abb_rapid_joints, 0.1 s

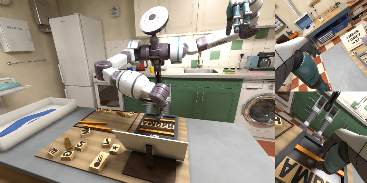R joints 106 11 -98 83 119 -93 -112, 569 113 857, -6 0 -100, -100 -4 6, 11, tips 21 43 153, 30 74 154, 6 74 154. L joints 42 105 18 117 101 -80 32, 535 451 1346, 0 0 -100, -100 0 0, 119, tips 21 14 152, 30 -130 154, 6 -130 154. Torso joints 448. Base. Camera 1287 230 1288, -90 -31 -32, -31 95 -5
T_ROB_R: MoveAbsJ [106.3,10.7,-98.1,82.5,119.2,-93.2,-111.9], vmax, fine, tool0;
T_ROB_R: g_MoveTo 10.5;
T_ROB_R: Set_thumb [21.5,43.2,153.1];
T_ROB_R: Set_index [30.0,74.2,154.4];
T_ROB_R: Set_middle [6.2,74.0,154.5];
T_ROB_L: MoveAbsJ [41.5,105.0,18.4,117.5,100.7,-80.3,31.7], vmax, fine, tool0;
T_ROB_L: g_MoveTo 119.0;
T_ROB_L: Set_thumb [21.4,13.5,151.9];
T_ROB_L: Set_index [29.9,-129.6,153.6];
T_ROB_L: Set_middle [5.7,-130.1,154.5];
Set_torso [448.3];
Set_base [0.0,0.0,0.0];

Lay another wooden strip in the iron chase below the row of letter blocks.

T_ROB_R: MoveAbsJ [106.1,10.6,-98.1,82.5,119.0,-93.1,-111.9], vmax, fine, tool0;
T_ROB_R: g_MoveTo 11.7;
T_ROB_R: Set_thumb [21.5,42.8,152.9];
T_ROB_R: Set_index [29.9,75.2,154.3];
T_ROB_R: Set_middle [6.3,74.9,154.5];
T_ROB_L: MoveAbsJ [41.6,105.0,18.4,117.5,100.7,-80.3,31.7], vmax, fine, tool0;
